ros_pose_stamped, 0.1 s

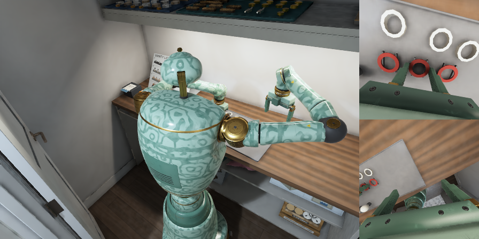R 370 -336 1087, -2 0 -100, -39 -92 1, 110. L 486 23 864, -1 1 -100, -20 -98 0, 51. Base. Camera -541 -443 1772, 62 48 -63, 54 -83 -10
right_pose: {position: {x: 0.3702, y: -0.3356, z: 1.0871}, orientation: {x: 0.980, y: -0.200, z: -0.009, w: 0.003}}
right_gripper: {position: 0.1100}
left_pose: {position: {x: 0.4860, y: 0.0235, z: 0.8639}, orientation: {x: -0.995, y: 0.098, z: 0.003, w: 0.002}}
left_gripper: {position: 0.0510}
base: {forward: 0.0000, left: 0.0000, turn_left: 0.000}

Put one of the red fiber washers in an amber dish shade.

right_pose: {position: {x: 0.3702, y: -0.3354, z: 1.0872}, orientation: {x: 0.980, y: -0.200, z: -0.009, w: 0.003}}
left_pose: {position: {x: 0.4859, y: 0.0242, z: 0.8774}, orientation: {x: -0.995, y: 0.098, z: 0.003, w: 0.002}}
left_gripper: {position: 0.0461}
base: {forward: 0.0000, left: 0.0002, turn_left: 0.000}
